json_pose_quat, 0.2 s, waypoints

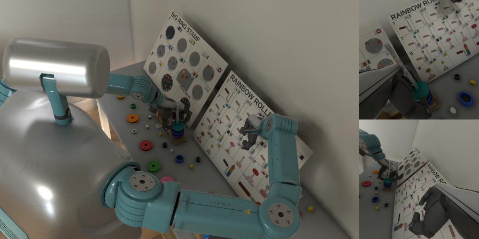R 520 -230 1003, -18 26 -95, 82 57 0, 12, tips 17 28 106, 17 67 107, 6 43 74. L 521 45 865, -10 -29 -95, -94 34 0, 26, tips 16 -18 107, 16 -75 108, 6 -44 63. Base. Camera -254 -628 1975, 53 45 -72, 66 -75 1
{"right": {"position": [0.520, -0.230, 1.003], "rotation": [0.140, -0.455, -0.876, -0.074], "gripper": 0.012, "thumb": [0.017, 0.028, 0.106], "index": [0.017, 0.067, 0.107], "middle": [0.006, 0.043, 0.074]}, "left": {"position": [0.521, 0.045, 0.865], "rotation": [0.128, 0.568, -0.808, 0.090], "gripper": 0.026, "thumb": [0.016, -0.018, 0.107], "index": [0.016, -0.075, 0.108], "middle": [0.006, -0.044, 0.063]}, "base": [0.000, 0.000, 0.000]}

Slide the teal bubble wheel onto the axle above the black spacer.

{"right": {"position": [0.520, -0.230, 1.002], "gripper": 0.011, "index": [0.017, 0.066, 0.107]}, "left": {"position": [0.521, 0.045, 0.866], "rotation": [0.131, 0.568, -0.807, 0.092], "gripper": 0.029, "thumb": [0.016, -0.016, 0.107], "index": [0.016, -0.077, 0.108], "middle": [0.006, -0.045, 0.063]}}
